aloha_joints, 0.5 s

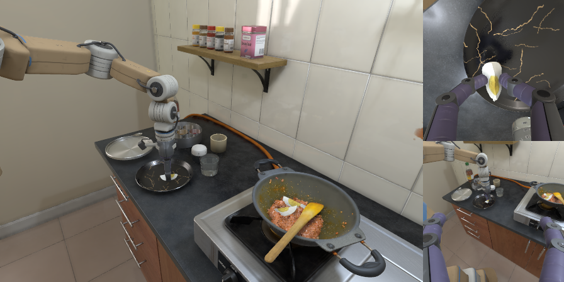R joints 125 52 -117 144 -5 -3 -157, 280 -17 429, 15 93 -35, 97 -20 -13, 126, tips 0 -74 146, 0 74 147. L joints 57 73 -76 85 -71 -8 26, 306 535 48, 0 1 -100, -30 95 1, 13, tips 0 15 146, 0 -15 147. Torso joints 586. Camera 555 -141 557, -13 87 -47, 99 15 1
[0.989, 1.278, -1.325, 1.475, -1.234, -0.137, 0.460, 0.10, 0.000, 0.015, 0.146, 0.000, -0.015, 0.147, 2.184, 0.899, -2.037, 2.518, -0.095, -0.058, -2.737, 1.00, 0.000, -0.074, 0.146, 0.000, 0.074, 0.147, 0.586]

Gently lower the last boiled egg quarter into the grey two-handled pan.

[1.015, 1.451, -1.227, 1.811, -1.146, -0.178, 0.611, 0.00, 0.000, 0.013, 0.146, 0.000, -0.012, 0.146, 2.184, 0.900, -2.037, 2.518, -0.095, -0.058, -2.738, 1.00, 0.000, -0.074, 0.146, 0.000, 0.074, 0.147, 0.586]
